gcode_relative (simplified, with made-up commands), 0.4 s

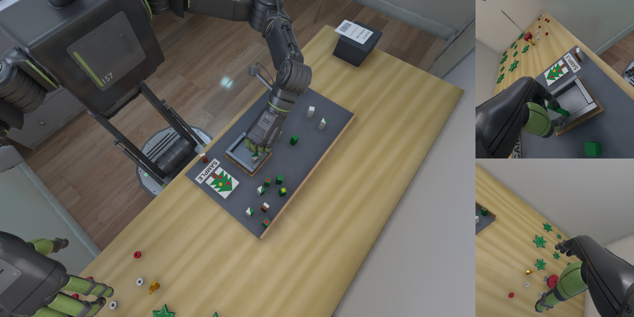R 479 -335 274, 0 0 -100, 100 0 0, 96, tips 15 -12 123, 21 106 124, 4 106 125, -13 107 122, -28 104 102. L 502 106 64, 1 -1 -100, 0 100 -1, 12, tips 15 -28 125, 16 -66 126, 7 -44 70, -10 -41 62, -22 -40 56. Base. Camera 673 -151 672, -28 28 -92, 77 64 -4

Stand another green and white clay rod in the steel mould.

T2 G91 G1 X-5.5 Y38.2 Z18.0 A0.1 B0.1 C-7.5 S10.4
T2 M100 (thumb) 0.0 -1.1 0.0
T2 M100 (index) -0.1 1.1 -1.0
T2 M100 (middle) -0.9 1.0 2.9
T2 M100 (ring) 0.0 0.1 2.3
T2 M100 (little) 0.9 1.0 1.2
